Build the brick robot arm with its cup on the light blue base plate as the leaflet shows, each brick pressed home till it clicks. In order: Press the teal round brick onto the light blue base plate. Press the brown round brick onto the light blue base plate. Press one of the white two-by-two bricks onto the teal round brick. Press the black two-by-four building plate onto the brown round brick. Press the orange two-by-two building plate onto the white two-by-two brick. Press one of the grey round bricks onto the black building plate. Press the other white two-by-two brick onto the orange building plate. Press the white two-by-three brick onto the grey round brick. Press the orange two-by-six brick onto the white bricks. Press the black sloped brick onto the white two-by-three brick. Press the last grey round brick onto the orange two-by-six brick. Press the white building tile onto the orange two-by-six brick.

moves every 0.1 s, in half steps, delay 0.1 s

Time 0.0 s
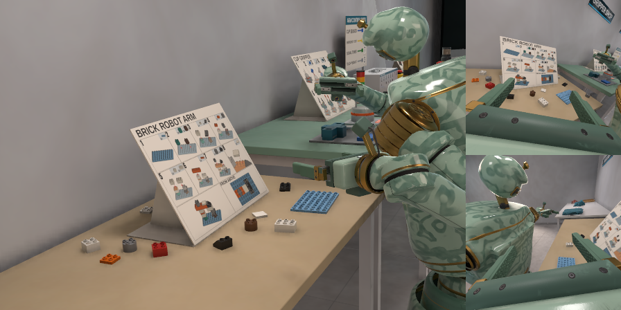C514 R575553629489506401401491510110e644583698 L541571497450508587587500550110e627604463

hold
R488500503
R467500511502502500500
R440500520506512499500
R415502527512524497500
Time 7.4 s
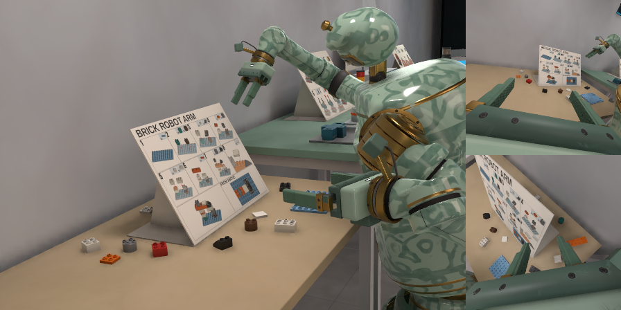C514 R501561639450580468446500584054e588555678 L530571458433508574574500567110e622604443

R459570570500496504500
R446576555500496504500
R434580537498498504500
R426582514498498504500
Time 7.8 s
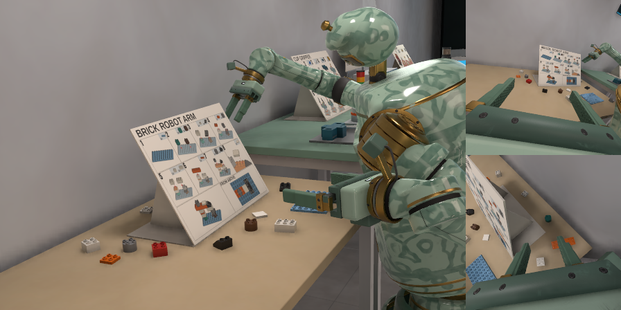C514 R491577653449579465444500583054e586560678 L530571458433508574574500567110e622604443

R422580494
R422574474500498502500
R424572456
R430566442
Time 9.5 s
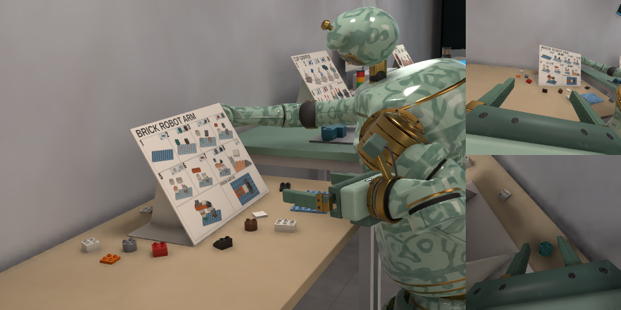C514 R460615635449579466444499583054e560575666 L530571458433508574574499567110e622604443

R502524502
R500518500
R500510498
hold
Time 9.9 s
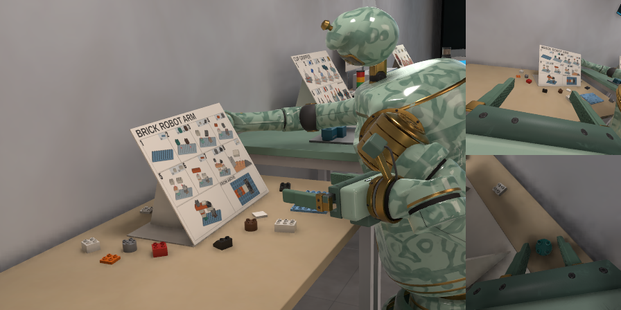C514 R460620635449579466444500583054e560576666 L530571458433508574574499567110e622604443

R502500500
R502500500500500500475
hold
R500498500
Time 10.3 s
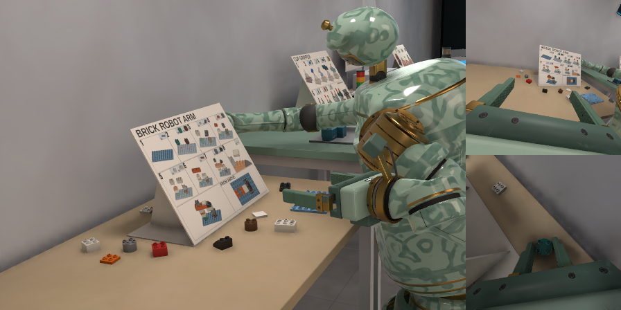C514 R460620635449579466444500583031e560577666 L530571458433508574574499567110e622604443

hold
hold
R502498500500500500497
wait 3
R502482500500498500500
R510466505500494500500
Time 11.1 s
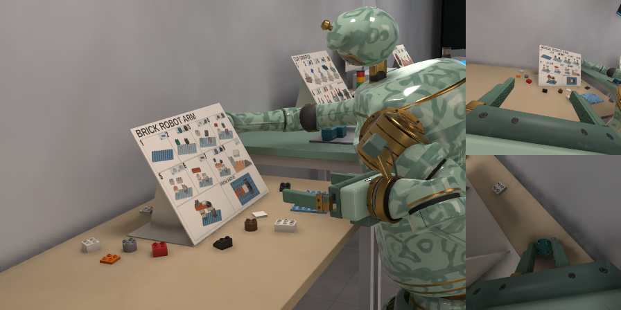C514 R461619635449579466444500583031e560576666 L530571458433508574574499567110e622604443

R532458521495484506500
R556460538491474511500
R578462544487468513500
R590464542487466513500
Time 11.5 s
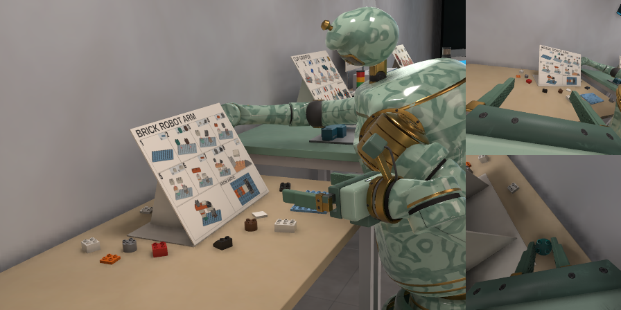C514 R471610642451574454431500573031e570574672 L530571458434508574574500567110e622604443

R601470533489468509500
R607480519493472505500
R605498495502480498500
R599510472511488491500
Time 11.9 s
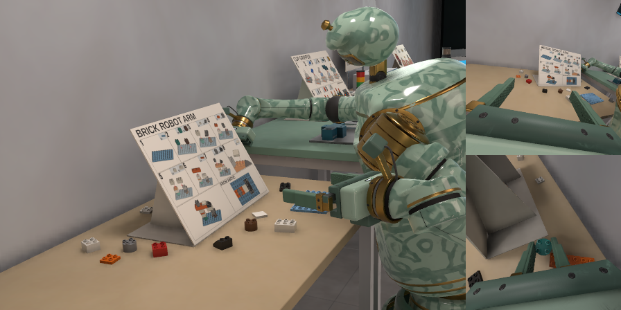C514 R492606646458570442419499558031e588571678 L530571458433508574574500567110e622604443

R583494454518492486500
R562462448520492484500
R544428464511484491500
R538408480502476496500
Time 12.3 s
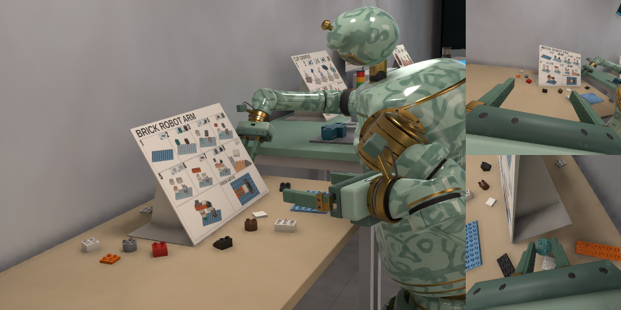C514 R506600637468579448415499552031e594567679 L530571458433508574574499567110e622604443

R548406479496470500500
R558424462496470500500
R557470438502480498500
R547506418511494495500
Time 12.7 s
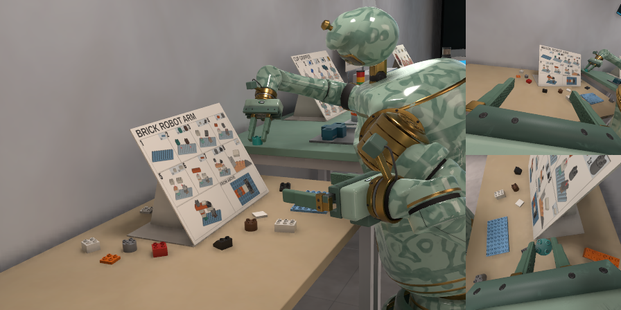C514 R516585629478579443407499536031e596563679 L530571458433508574574500567110e622604443

R528500424511500495500
R512474441504498496500
R504464462500496498500
R502468476498494500500
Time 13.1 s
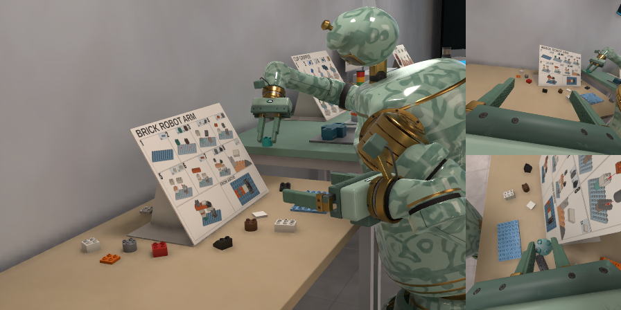C514 R520582617480582447406500535031e591562679 L530571458433508574574499567110e622604443

R503480488
hold
hold
hold
B497502496
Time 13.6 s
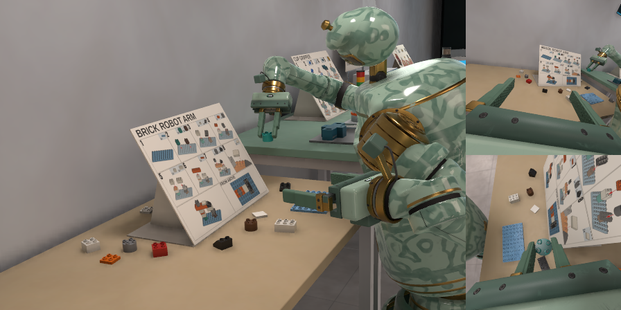C514 R520580615481582446406500533031e589562679 L530571458433508574574499567110e622604443

B490508483
B480517466
B471524452
B466528444
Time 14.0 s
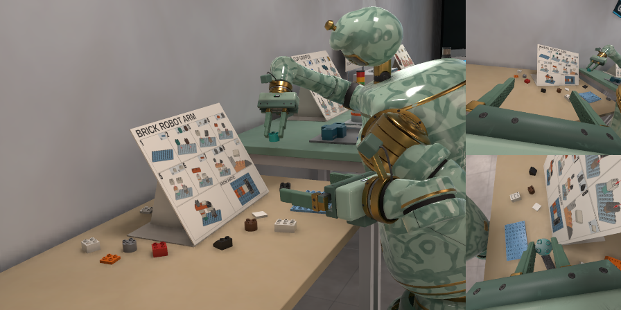C514 R530580616478582447408501540031e608562673 L529571458439508579579499562110e620604435

B467528445
B470525451
B478518464
B488509481
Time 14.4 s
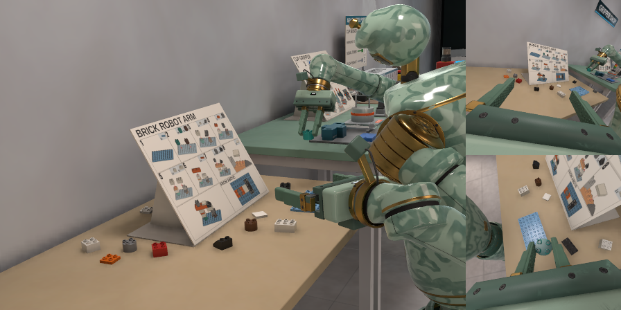C514 R554580614470582451415500553031e636562660 L529571458451508587587499549110e615604423

hold
hold
hold
hold
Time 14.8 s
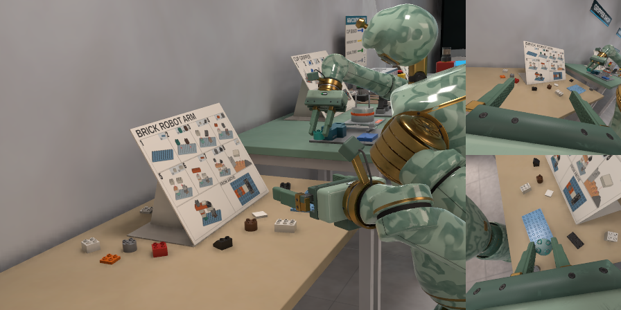C514 R556580614469582452416500555031e639562659 L529571459453508588588499547110e615604422

hold
hold
hold
hold
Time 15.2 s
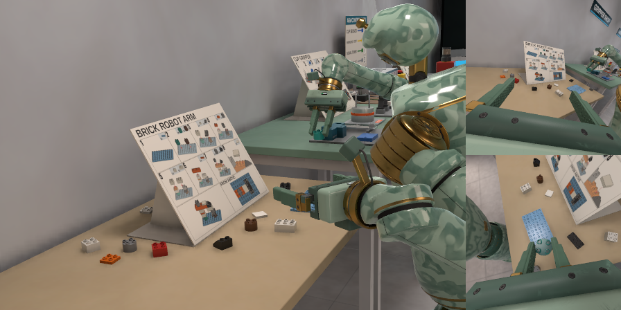C514 R556580614469582452416500555031e638562659 L529571459453508588588500547110e615604422

R497518490500496500500
R494540477500490500500
R494560463498476502500
R493572455496462504500
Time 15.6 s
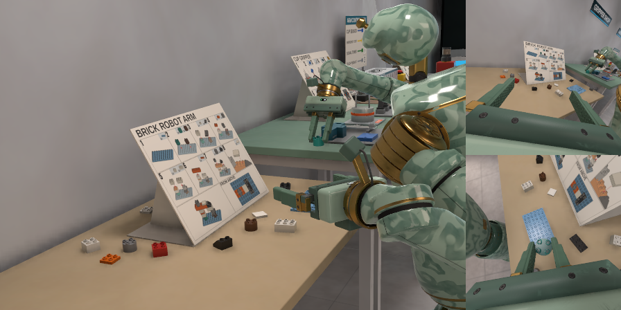C514 R555588609473582449412500547031e636565659 L529571459453508588588500547110e615604422

R495582453494450501500
R496588457494448501500
R497588470496458502500
R500582482498472502500
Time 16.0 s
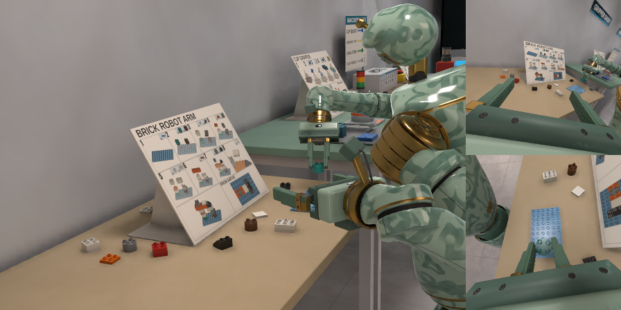C514 R554606601491579439401500514031e627573658 L529571459453508588588499547110e615604422

R501560494
R502536498500496500500
R500514500
hold
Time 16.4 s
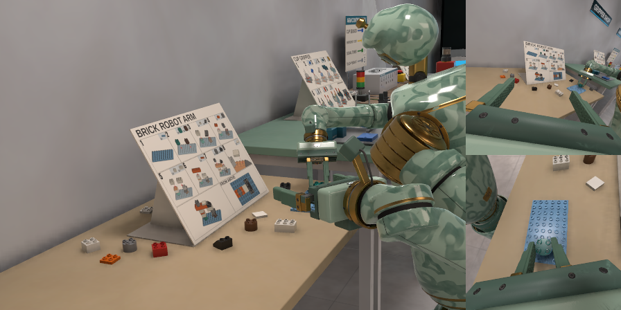C514 R554615600495579438400500508031e626577657 L529571459453508588588500547110e615604422

hold
hold
R504502500500502500490
R504506498500504500500
R504508498
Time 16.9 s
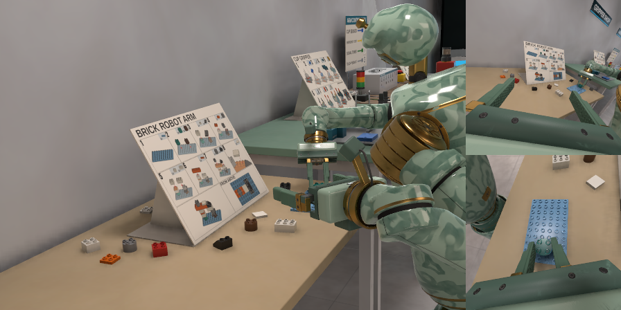C514 R555616600494579439400500510030e627577657 L529571459453508588588499547110e615604422

R502508500
R502510500
R500512500
R500514500
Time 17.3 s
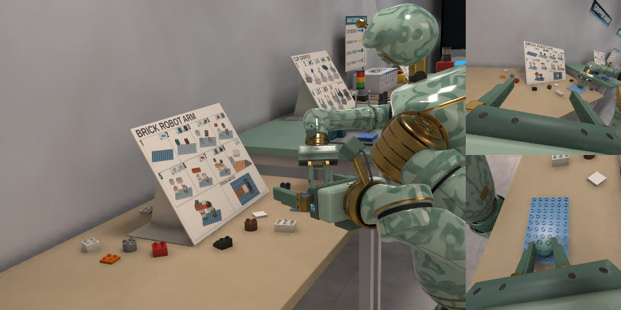C514 R555617600494579438400500510030e627577657 L529571458453508588588500547110e615604422

R500516500
R500512500
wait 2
R500506500
R500500500502500500515
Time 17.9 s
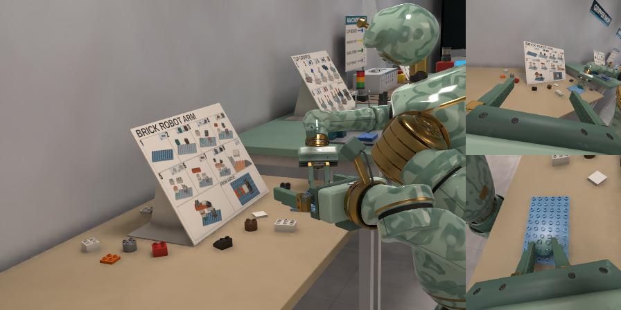C514 R555618600494578438400500510030e627578657 L529571458453508588588499547110e615604422

hold
hold
hold
R500494498
R500478498
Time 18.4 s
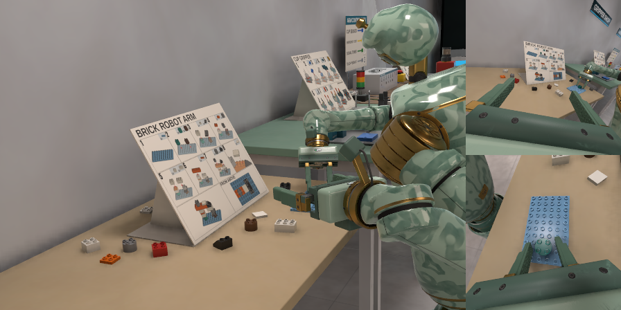C514 R555618600494579439400500510045e627578657 L529571459453508588588500547110e615604422

R497460494500502500500
R473454471500506500500
R447460444500510500509
R427472424502514500500
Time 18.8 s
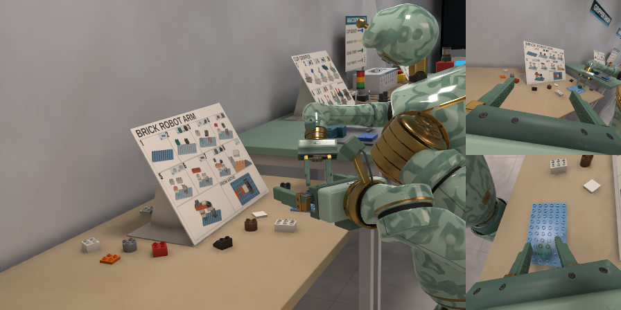C514 R551610596492579439401500513048e620577657 L529571459453508588588500547110e615604422

R419480413502516500500e396506473
R417488409502516500500e395504463
R415492409502516500500
R415496411500518502500
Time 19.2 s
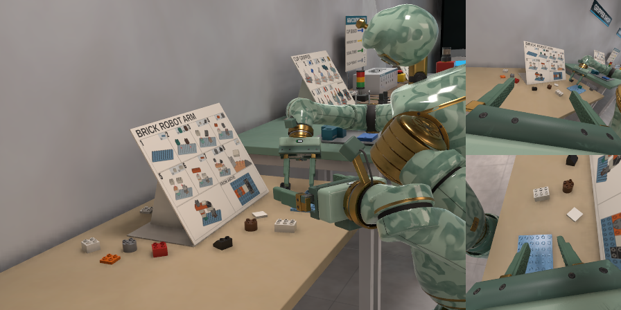C514 R534607578487580442403501523054e598578649 L529571459453508588588500547110e615604422

R413500409500518502500
R415504411502516500500
R415506411502516500500
R424512420502516502500
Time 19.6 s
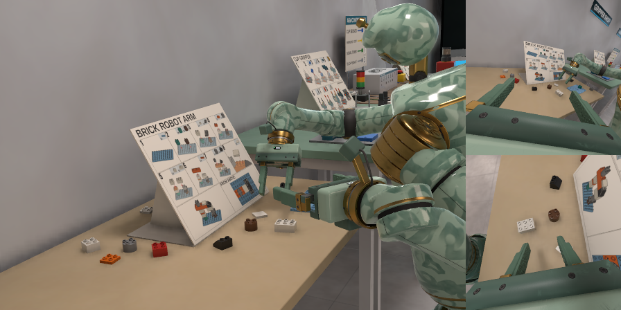C514 R516607558481581444406501534054e578578634 L529571459453508588588499547110e615604422

R437516433502514502500
R460522458500510502500
R480524480
R494516495
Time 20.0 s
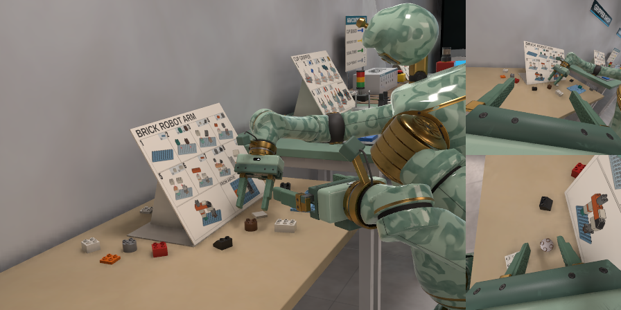C514 R505611546476581447409501542054e570580625 L529571458453508588588499547110e615604422

hold
hold
hold
R500500502
hold
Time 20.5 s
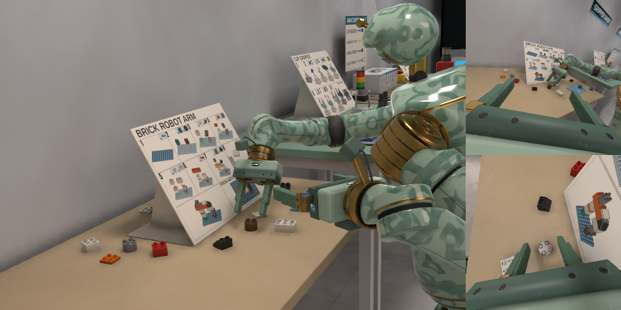C514 R505613546475581447409500542054e570580624 L529571459453508588588499547110e615604422

R500506500
R502518502
R502528502502500500500
R502530502
R502524500
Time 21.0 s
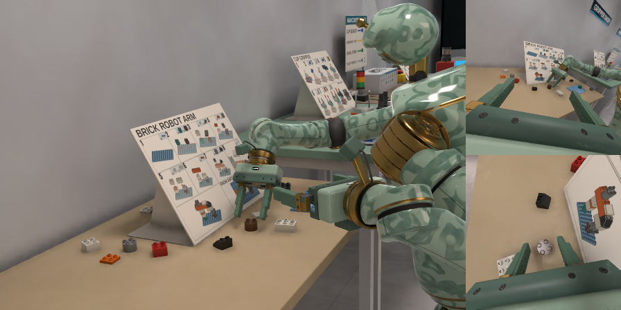C514 R505617546475581447409500542054e571583624 L529571459453508588588499547110e615604422

R502516500
R500508500
hold
hold
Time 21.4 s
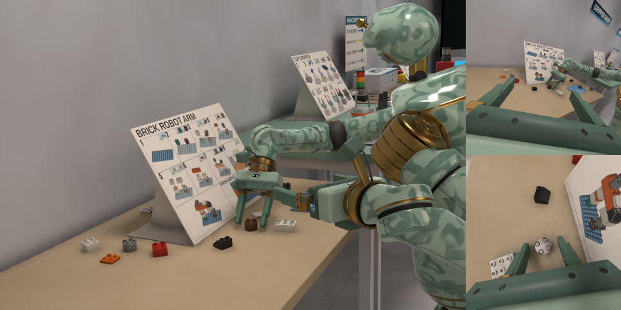C514 R505620546475581447409500542054e572584624 L529571459453508588588499547110e615604422

R500498500500500502475
hold
R502498500500500500500
R502498498500500500497
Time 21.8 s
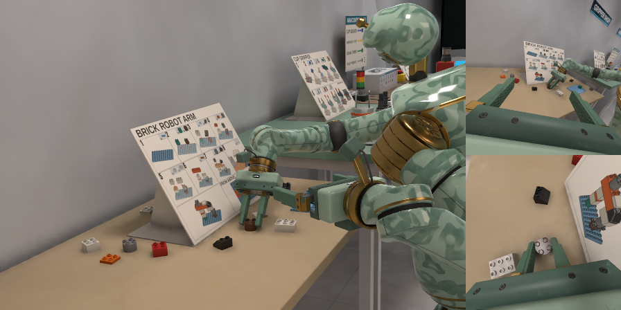C514 R505620546475581447409499542031e572584624 L529571459453508588588499547110e615604422

hold
hold
R500500500
hold
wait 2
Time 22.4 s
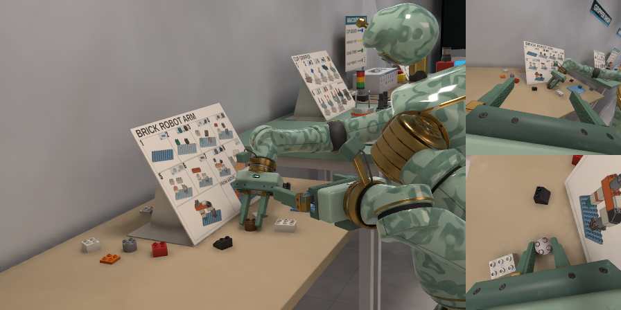C514 R505620546475581447409499542031e572584624 L529571459453508588588499547110e615604422

R504476502
R511456507500502500500
R535450530500506500500
R565460553500510498500
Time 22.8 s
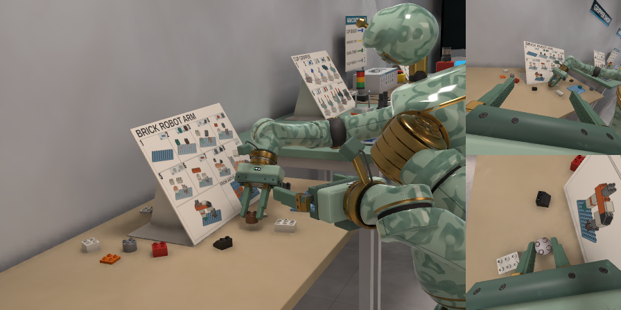C514 R508613549474581448410499544031e573581628 L529571458453508588588499547110e615604422

R581472569500512500500
R585482571500512500500
R585492571498512498500
R587498571498512498500
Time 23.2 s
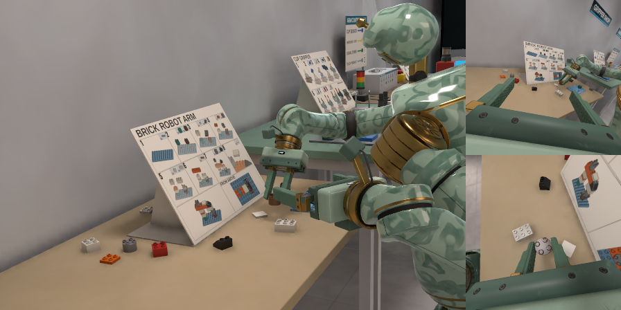C514 R525609564469581450415499552031e590580644 L529571458453508588588499547110e615604422

R587504569500514498500
R585508569500512498500
R576516562500510498500
R561522551500508498500
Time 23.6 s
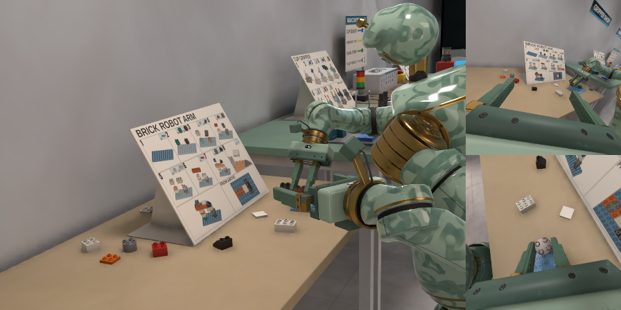C514 R542610578464581453420499560031e612580654 L529571459453508588588500547110e615604422

R537524530500506498500
R517522512
R504514502
hold
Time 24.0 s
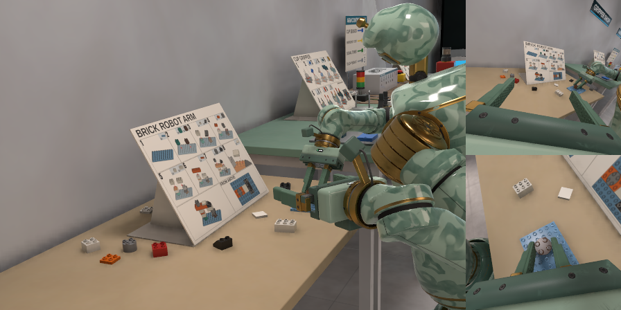C514 R547615582464581454421500562031e620580656 L529571459453508588588499547110e615604422

hold
hold
R500506498500500500490
R502512498
R502514500
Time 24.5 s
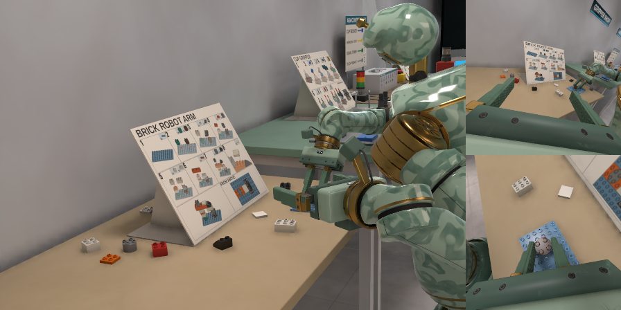C514 R547616582464581454421500562031e620581655 L529571459453508588588499547110e615604422

R500510502
R500510500
R500512500
R502514500
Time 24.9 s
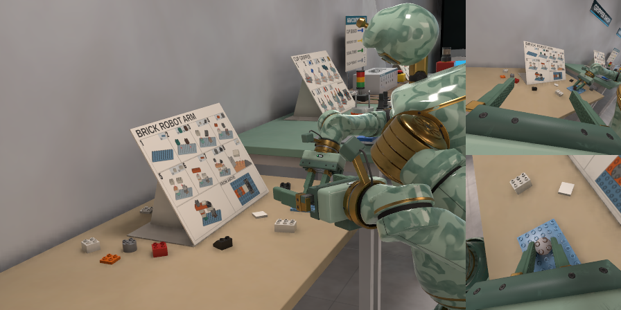C514 R547618582463581454421500562030e621582655 L529571458453508588588500547110e615604422

R502516500
R500514500
hold
hold
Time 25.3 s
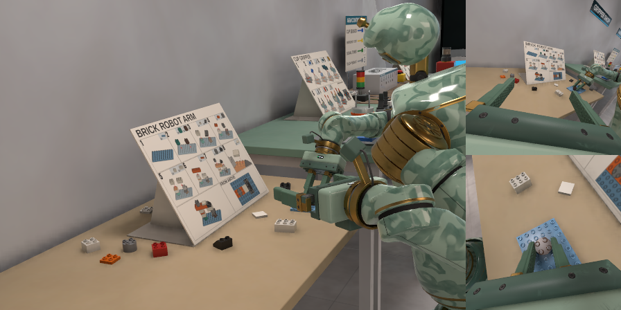C514 R547618582463580454421499562030e621582655 L529571458453508588588500547110e615604422

hold
R502506500
R502500500500500498515
hold
R500498498
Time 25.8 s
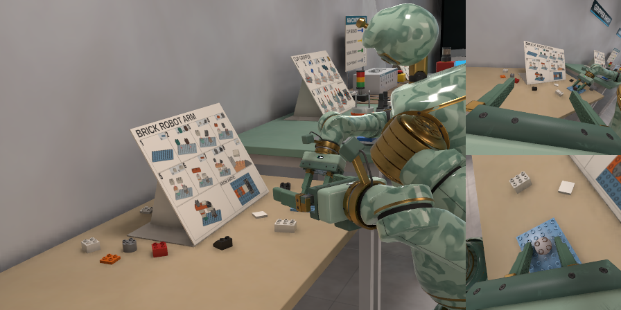C514 R547619582464581454421500562045e621582655 L529571459453508588588499547110e615604422

hold
R500496500
R500478502
R497460506
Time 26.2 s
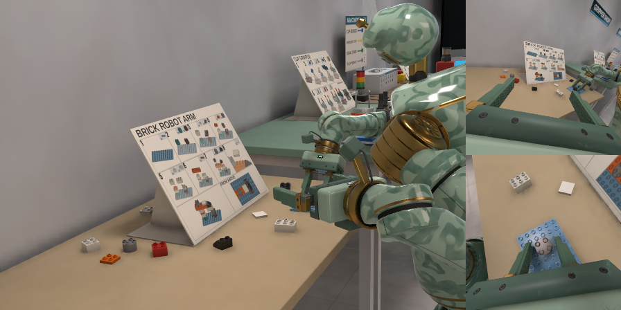C514 R547617582464581454421500562045e620582655 L529571459453508588588500547110e615604422

R481454532502506498500
R463460565504512496509
R451470583504514496500
R449482587504514496500
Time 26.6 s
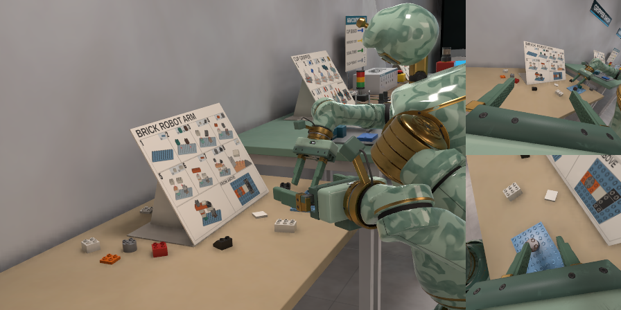C514 R540609594462583458426500567054e620576657 L529571459453508588588500547110e615604422

R447488587504514496500
R447492589504514496500
R447496589504516496500
R448498591504516496500
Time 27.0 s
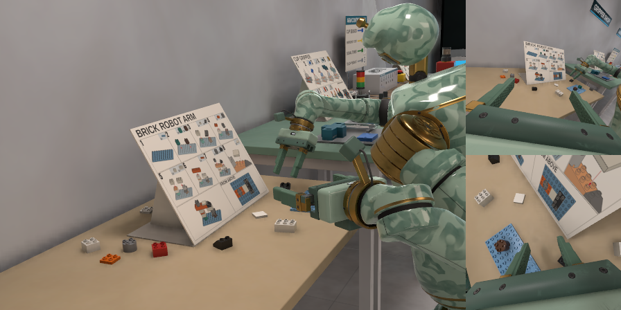C514 R528607612461585464433501574054e617573657 L529571459453508588588500547110e615604422

R447500589504516496500
R447502589504516496500
R447506589504516496500
R449508589504516496500
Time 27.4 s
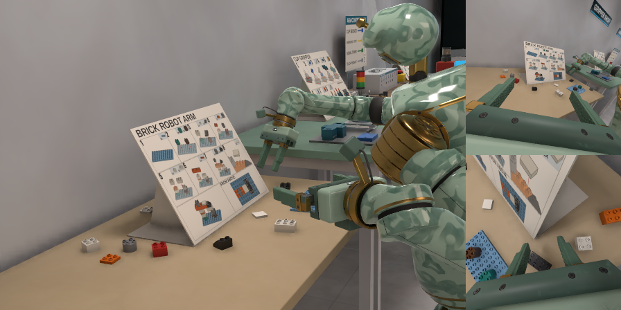C514 R517607631460587470442501581054e610571655 L529571459453508588588500547110e615604422

R453512582504514496500
R459516570504512498500
R473522545504508498500
R488524523
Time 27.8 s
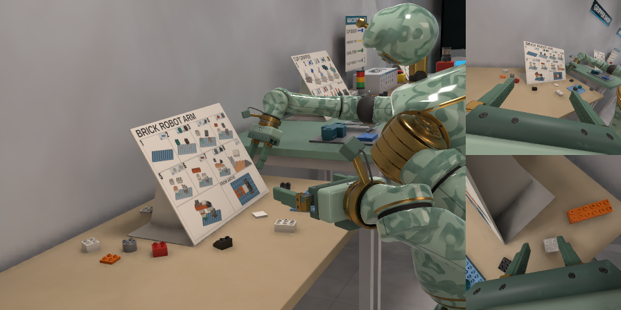C514 R509611645460588475448501586054e603571653 L529571459453508588588499547110e615604422

R495516508
hold
hold
hold
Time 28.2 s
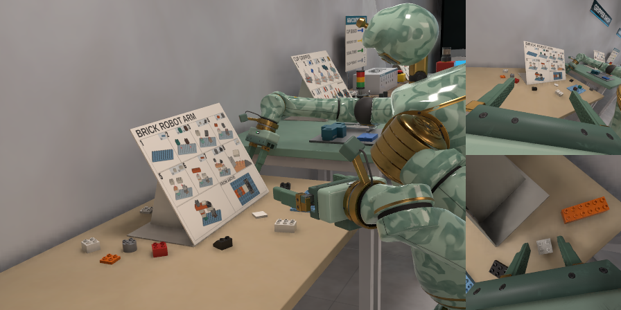C514 R508613646460588476449500586054e602571652 L529571459453508588588499547110e615604422

R502512500502504500500
R504526498
R504532498
R502528500500502502500
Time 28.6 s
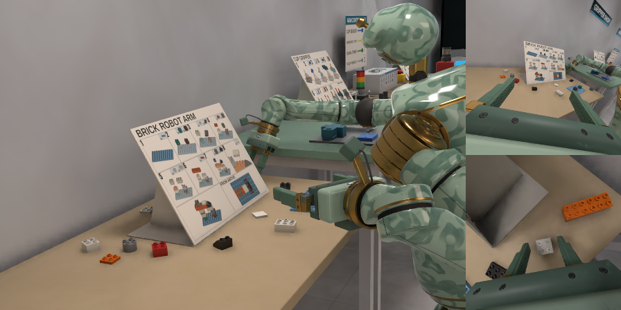C514 R509617646460589477450500587054e603573652 L529571459453508588588499547110e615604422

R502520500
R502510500
R500504500
hold
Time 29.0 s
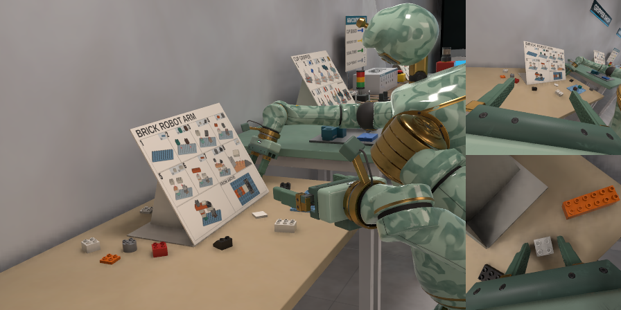C514 R509620646459588477451499587054e604575652 L529571459453508588588500547110e615604422

hold
R502498498500500500475
hold
hold
